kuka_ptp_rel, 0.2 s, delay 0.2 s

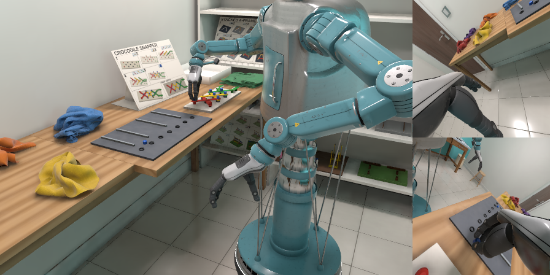R joints -4 61 2 113 88 -67 -51, 371 -338 83, 1 1 -100, 43 90 1, 7, tips 16 36 124, 24 58 125, 6 57 125. L joints -41 75 9 124 22 -37 57, 348 400 27, 0 0 -100, -100 0 0, 96, tips 15 12 123, 21 -106 124, 4 -106 125. Torso joints 309. Base. Camera 540 1181 569, -13 -90 -41, -99 14 0

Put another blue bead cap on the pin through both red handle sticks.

R: PTP_REL {A1 -7.22, A2 -2.20, A3 9.11, A4 -3.68, A5 2.81, A6 -3.71, A7 -7.84}
R: GRIP(0.0)
L: PTP_REL {A1 0.07, A2 0.02, A3 -0.07, A4 -0.01, A5 0.01, A6 -0.01, A7 0.02}
